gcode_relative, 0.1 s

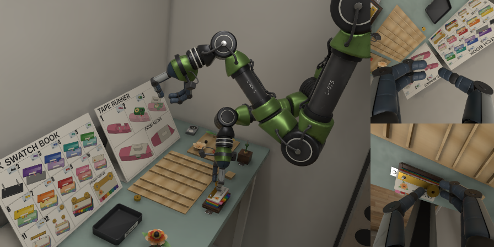R 381 99 882, 1 0 -100, 46 -89 1, 29, tips 0 -24 146, 12 22 146, -12 23 147. L 537 260 1225, 42 3 -91, 64 70 32, 20, tips 0 19 129, 12 -18 131, -12 -18 131. Base. Camera 52 1158 1675, 37 -81 -46, -88 -46 9

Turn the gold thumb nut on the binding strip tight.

T1 G91 G1 X0.0 Y0.0 Z0.0 A-0.3 B0.2 C12.4 S30.2
T2 G91 G1 X0.0 Y0.0 Z0.0 A0.0 B0.0 C0.0 S19.8
